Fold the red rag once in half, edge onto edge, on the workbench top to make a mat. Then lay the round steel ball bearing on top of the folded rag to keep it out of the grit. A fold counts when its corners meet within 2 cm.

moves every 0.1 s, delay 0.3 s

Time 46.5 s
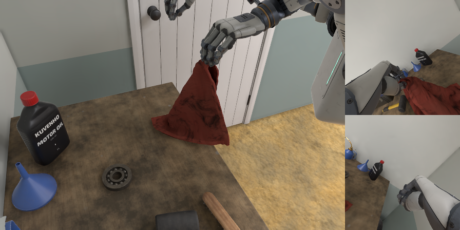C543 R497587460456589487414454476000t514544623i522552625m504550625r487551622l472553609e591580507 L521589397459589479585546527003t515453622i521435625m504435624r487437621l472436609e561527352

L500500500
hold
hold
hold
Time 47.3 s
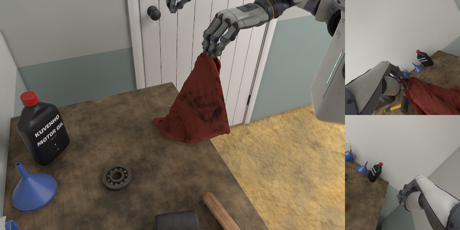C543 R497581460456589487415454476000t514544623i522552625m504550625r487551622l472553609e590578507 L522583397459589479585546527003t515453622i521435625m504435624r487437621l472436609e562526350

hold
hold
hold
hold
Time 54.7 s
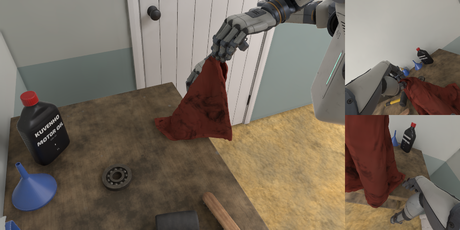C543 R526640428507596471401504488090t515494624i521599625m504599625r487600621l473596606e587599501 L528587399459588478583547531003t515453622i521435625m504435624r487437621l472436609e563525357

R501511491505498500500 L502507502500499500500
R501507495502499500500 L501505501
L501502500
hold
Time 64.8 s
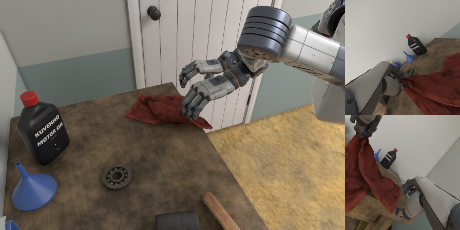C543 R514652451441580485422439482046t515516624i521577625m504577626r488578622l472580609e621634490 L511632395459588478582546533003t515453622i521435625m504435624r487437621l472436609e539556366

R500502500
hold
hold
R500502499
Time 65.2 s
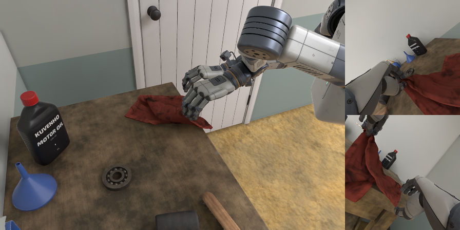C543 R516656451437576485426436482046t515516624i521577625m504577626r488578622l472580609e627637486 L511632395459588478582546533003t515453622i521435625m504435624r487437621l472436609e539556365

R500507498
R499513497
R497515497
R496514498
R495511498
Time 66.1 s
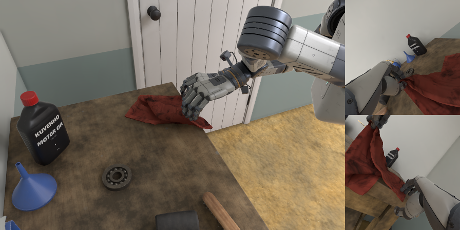C543 R514664450438577485426436482046t515516624i521577625m504577626r488578622l472580609e626639483 L511632395459588478582546533003t515453622i521435625m504435624r487437621l472436609e538556366

R498503499
R498503499
R498503500
Rm500499500
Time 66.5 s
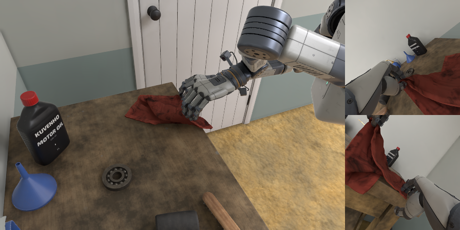C543 R513665449437576484426436482046t515516624i521577625m504578625r488578622l472580609e624640482 L511632395459588478582547533003t515453622i521435625m504435624r487437621l472436609e538556366

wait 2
Rt500505500i500495500m500495500r500495500l500494500
R500502500
R500501500t500505500i500495500m500495500r500495500l500494500
R501501501t500504500i500494500m500494500r500495500l500495500
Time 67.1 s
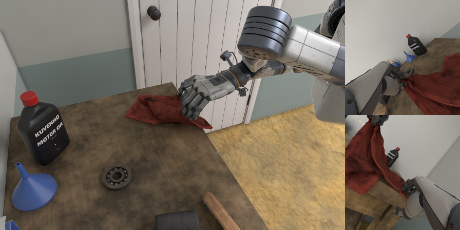C543 R512666449437576484426435482047t515516624i521578625m504578625r488578622l472580609e624640482 L511632395459588478582547533003t515453622i521435625m504435624r487437621l472436609e538556366

R501501501t500504500r500495500l500495500
R501501501t500504500i500494500m500494500r500495500l500495500
R500501501t500505500i500493500m500493499r500495500l500495500
R500501501t500505500i500493500m500493499r500495500l500495500
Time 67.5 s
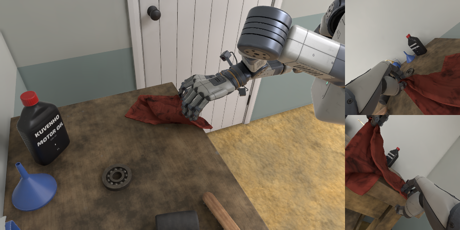C543 R512665449437576484426435482038t515522625i521574626m504575626r488572622l472572609e624640482 L511632395459588478582546533003t515453622i521435625m504435624r487437621l472436609e538556366

R501501501t500505500i500492499m500493499r500495500l500495500
R501501501t500505500i500491499m500493499r500495500l500495500
R500501501t500505500i500492499m500494499r500495500l500495500
R500501501t500505500i500492500m500494500r500495500l500495500
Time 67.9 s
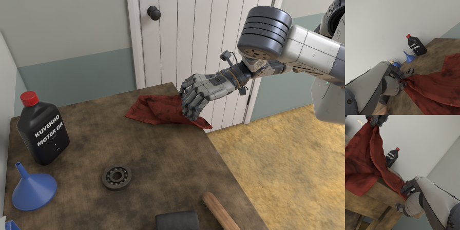C543 R512664449437576484426435482028t515527625i521570626m504570626r488565622l472566609e624640482 L511632394459588478582546533003t515453622i521435625m504435624r487437621l472436609e538556366

Rt500505500i500492499m500494500r500495500l500495500
R500502500t500505500i500491499m500494500r500495500l501495500
R499502500t500505500i500496499m500493499r500495500l501495500
R498503500t500505500m500492499r500495500l500495500
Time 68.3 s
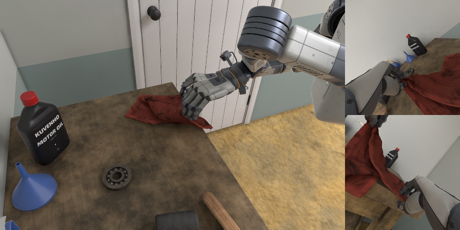C543 R512663449437576484426435482016t515534625i521564626m504565626r488559622l472559609e623639482 L511632394459588478582546533003t515453622i521435625m504435624r487437621l472436609e538556366

Rt500505500m500492499r500494500l500495500
R501503501t500506500m500498499r500495500
R502502501t499506500
R502500501i500497499m501496498r500502500l500501500
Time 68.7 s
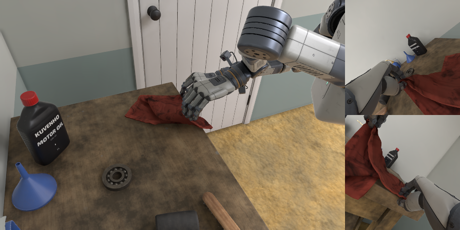C543 R511663449437576484426435482005t515540625i521560626m504560626r487552622l472553609e623639482 L511632394459588478582547533003t515453622i521435625m504435624r487437621l472436609e538556366

Rt501510496i499490498m501490498r500502500l500502500
Rt502520491i499486495m501488496
R500500501t503528487i499482493m500487495r500499500
Rt503530487l500499500
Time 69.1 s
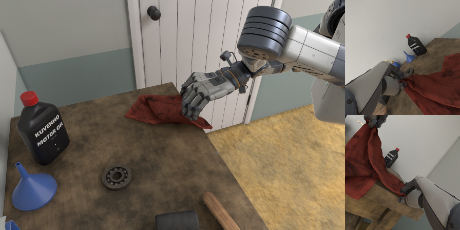C543 R511663449437576485426435482002t515544625i521560626m504560627r487548622l472550609e623639483 L511632395459588478582546533003t515453622i521435625m504435624r487437621l472436609e538556366

hold
hold
hold
R500496500 L500499500
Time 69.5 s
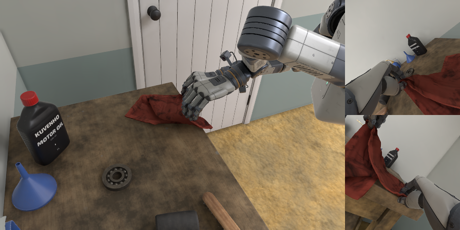C543 R511662450437576485426436482000t515544625i522558626m503556626r487549622l472551609e623639483 L511632395459588478582546533003t515453622i521435625m504435624r487437621l472436609e539556366

R499490500 L500498501
R498483500 L500496501
R497476500500499499500i498482493r500499500 L501494500
R496471501 L502492499
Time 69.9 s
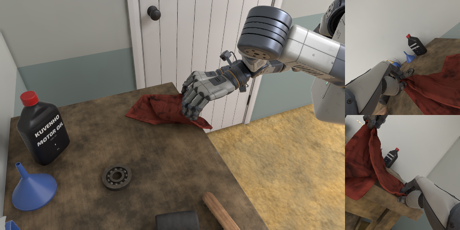C543 R512661450438577485426436482000t516544625i522559626m503555626r487549622l472550609e623639483 L511632395459588478582546533003t515453622i521435625m504435624r487437621l472436609e539556365

R495466501501499498500 L502489500
R494461503 L503484501
R493456504500499498500 L504480501
R491454505500499497500e475477520 L506477501501501500500
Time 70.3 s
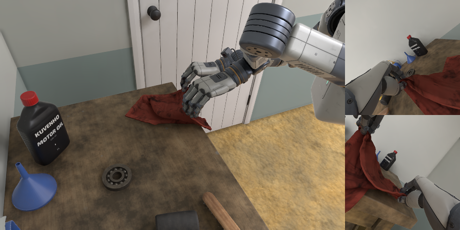C543 R510650450439578484425437481000t516544625i522559626m503555626r487548622l472550609e620637486 L512629395459588478582546533003t515453622i521435625m504435624r487437621l472436609e539554365

R490453506501499497500e472472521 L506474501
R490453506501499497500e473466522 L506472501501501500500
R490453507501499497500e474466518 L507470501501501500500
R489453508501499497500 L508468501501501500500
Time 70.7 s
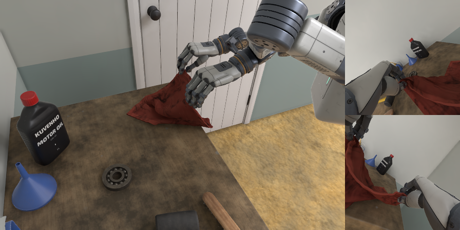C543 R506631452442580484423440479000t516544625i522559626m503555626r487548622l472550609e611629494 L514620395459589479582546533003t515453622i521435625m504435624r487437621l472436609e541549362

R490453508500499497500 L508467501501502500500e519475490
R491453508500499498500 L508466501e524471492
R492455509501499498500 L509466502501501500500e522477490
R494460508501499498500 L508469502501501500500e519483489
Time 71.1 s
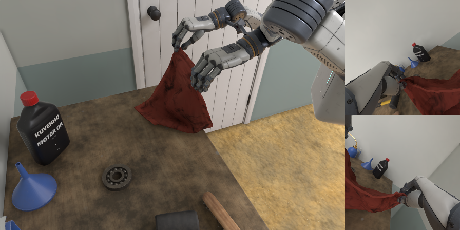C543 R502611455447583485420444477000t516544625i522559626m503555626r487548622l472550609e600615501 L517606396458589481583546532003t515453622i521435625m504435624r487437621l472436609e546542356

R495463507 L507470501501501500500e522481491
R497470505500500499500 L506475501e519484493
R499476504 L505480502501501500500e513491494
R500483504 L503485502
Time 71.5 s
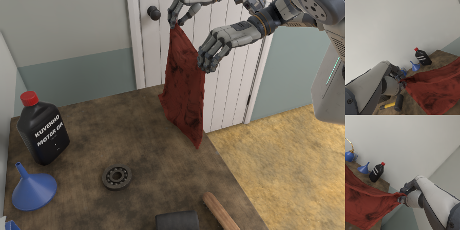C543 R499594458449585484419447476000t516544625i522559626m503555626r487548622l472550609e591603502 L520593396457589483583546531003t515453622i521435625m504435624r487437621l472436609e556531352

R500487503501500500500 L502489501
L502494500
R500498500
R500500500
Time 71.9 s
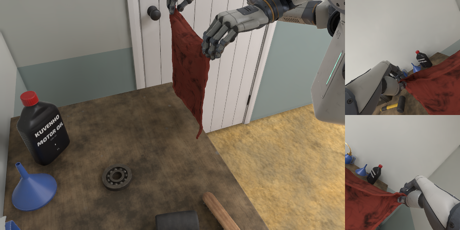C543 R499582460450585485418448475000t516544625i522559626m503555626r487548622l472550609e587597502 L522584397457589484584546531003t515453622i521435625m504435624r487437621l472436609e562527349

hold
hold
hold
R500500500500500499500
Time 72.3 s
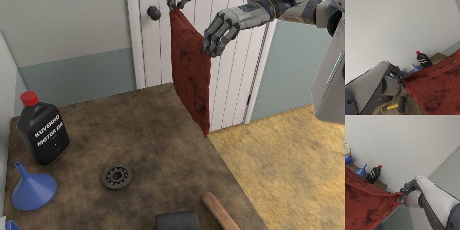C543 R499581461450586485418448475000t516544625i522559626m503555626r487548622l472550609e586596502 L522583397457589484584546531003t515453622i521435625m504435624r487437621l472436609e563526349

hold
hold
hold
hold
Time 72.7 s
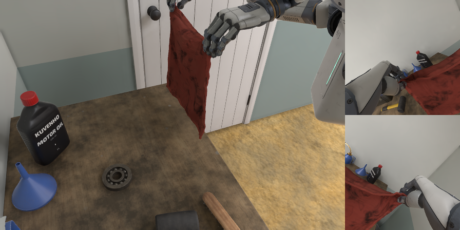C543 R499581461451586485418449475000t516544625i522559626m503555626r487548622l472550609e586595502 L522583397457589484584546531003t515453622i521435625m504435624r487437621l472436609e563526349

hold
hold
hold
hold
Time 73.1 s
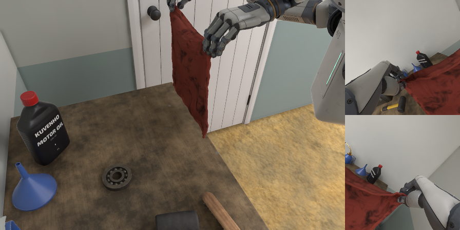C543 R499581461451586485418449475000t516544625i522559626m503555626r487548622l472550609e586595502 L522583397457589484584546531003t515453622i521435625m504435624r487437621l472436609e563526349

hold
hold
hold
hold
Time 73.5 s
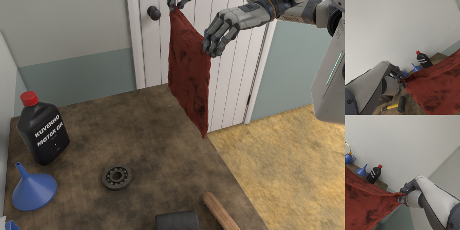C543 R499581461451586485418449475000t516544625i522559626m503555626r487548622l472550609e586595502 L522583397457589484584546531003t515453622i521435625m504435624r487437621l472436609e563526349

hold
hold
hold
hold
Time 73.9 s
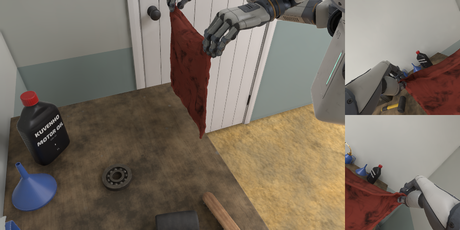C543 R499581461451586485418449475000t516544625i522559626m503555626r487548622l472550609e586595502 L522583397457589484584546531003t515453622i521435625m504435624r487437621l472436609e563526349

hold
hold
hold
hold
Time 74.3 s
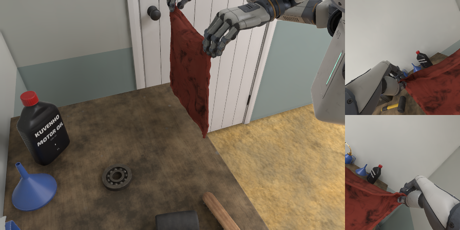C543 R499581461451586485418449475000t516544625i522559626m503555626r487548622l472550609e586595502 L522583397457589484584546531003t515453622i521435625m504435624r487437621l472436609e563526349

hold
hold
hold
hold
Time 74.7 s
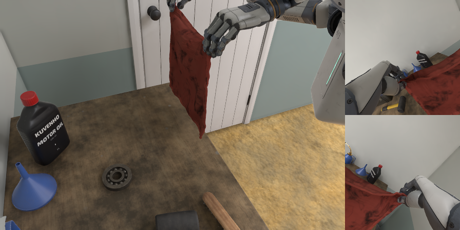C543 R499581461451586485418449475000t516544625i522559626m503555626r487548622l472550609e586595502 L522583397457589484584546531003t515453622i521435625m504435624r487437621l472436609e563526349

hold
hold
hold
R496503498 L495503498
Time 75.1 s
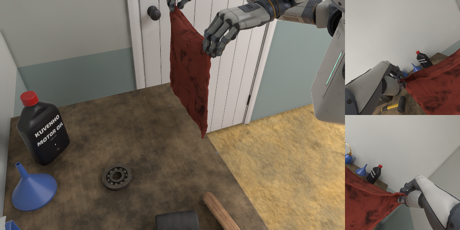C543 R499581461451586485418449475000t516544625i522559626m503555626r487548622l472550609e586595502 L522583397457589484584546531003t515453622i521435625m504435624r487437621l472436609e563526349

R491507496 L490507496
R485512494 L485511494
R481515494 L481515493
R478520493 L478520493
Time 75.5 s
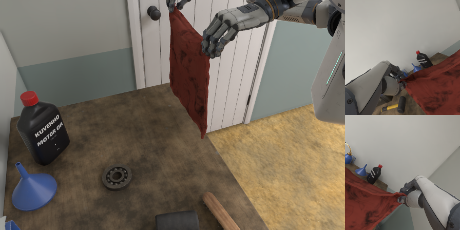C543 R498582460451586485418449475000t516544625i522559626m503555626r487548622l472550609e586595501 L521584397457589484584546531003t515453622i521435625m504435624r487437621l472436609e562527349

R476525491 L476524491
R476527491e494501494 L476526491
R478528491e496495498 L477528491
R480528493e497496498 L479529492
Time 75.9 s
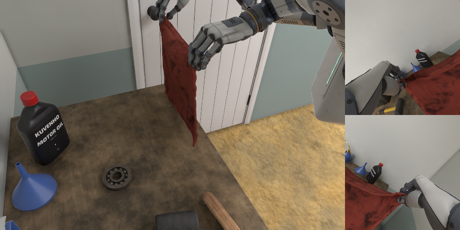C543 R490588457451586485418449475000t516544625i522559626m503555626r487548622l472550609e582598498 L514590394458589484584545531003t515453622i521435625m504435624r487437621l472436609e558531347

R480531493e495498496 L480531493e481523498
R483533494e496499496 L482532494e480528497
R486534494e497499497 L485534494500500501500e481531497
R490535496e498500498 L490535495e483531499
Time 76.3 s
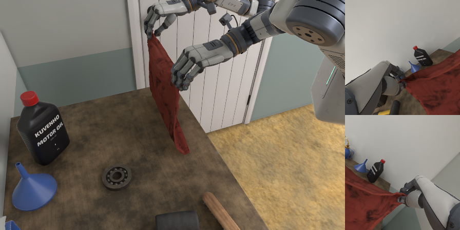C543 R480601454451586485418449475000t516544625i522559626m503555626r487548622l472550609e579597495 L504602390458589484584545530003t515453622i521435625m504435624r487437621l472436609e551538346

R493535498e499501498 L494536497499500501500e484533501
R497537500e501502500 L497537499499500502500
R502537501500500499500e502504501 L501537501
R507536503e506511502 L507536503500500502500
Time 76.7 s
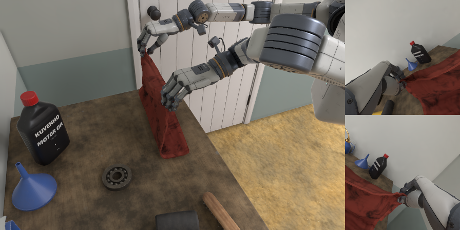C543 R474618451451586485418449475000t516544625i522559626m503555626r487548622l472550609e578597494 L497619388457589484583546530003t515453622i521435625m504435624r487437621l472436609e543550345

R512534504e510515504 L512534504499500502500t503483492e490530513
R515529505500500499500e513516506 L515530505e491533510
R516523505 L516524506500500501500r500501500
R514517506 L514517506
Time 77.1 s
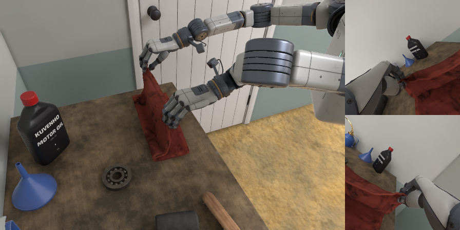C543 R475634452452586485417450475000t516544625i522559626m503555626r487548622l472550609e579599494 L498635388454587483582549530003t515453622i521435625m504435624r487437621l472436609e537562350

R511512504 L511512505t503482491i500512496m500505498
R506506502 L506507502
hold
hold
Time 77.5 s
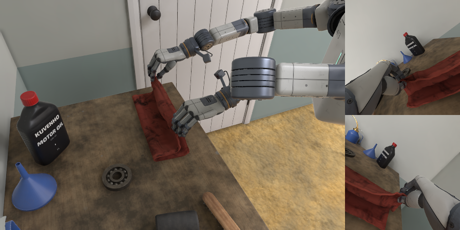C543 R482643454452587485417450475000t516544625i522559626m503555626r487548622l472550609e585606496 L505645391453587483581550530003t515453622i521434625m504435625r487438621l472436609e534574354

hold
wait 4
R498495498 L497495498
R496488496 L493490495
R494482494 L489485492
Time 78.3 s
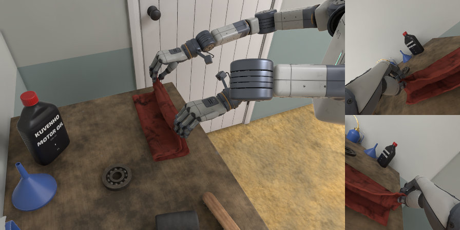C543 R483644454453587485417450475000t516544625i522559626m503555626r487548622l472550609e586607497 L506646391453587483581550530003t515453622i521434625m504435624r487438621l472436609e534575355

R492478492 L485481490500501500500
R488474492500501500500 L483477490e506480483
R485472492 L481475489499501500500e508479482
R483471492 L480474490e508489477
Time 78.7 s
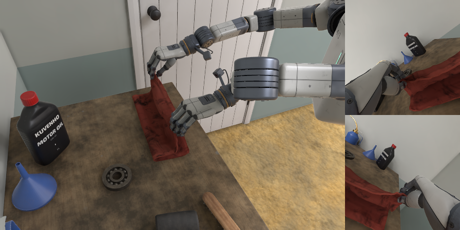C543 R481638452453587485417450475000t516544625i522559626m503555626r487548622l472550609e584605497 L502641389453587483582550530003t515453622i521434625m504435624r487438621l472436609e535572352

R482475493 L480475491500501500500e508496477
R478478494 L478475492e508498478
R476488494500501500500 L476479493500501501500e507499481
R476502493 L474491493500501501500e503506488
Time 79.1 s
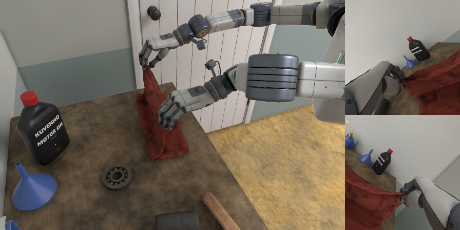C543 R475628449453587486417451476000t516544625i522559626m503555626r487548622l472550609e578598493 L495631385453587483582550528003t516453622i521434625m504435624r487438621l472436609e538565343

R479517494e485495477 L475507493e499515493
R488527497e491498485 L482522494
R498530501e498505495 L492529497
R507530503e504510503 L503531502
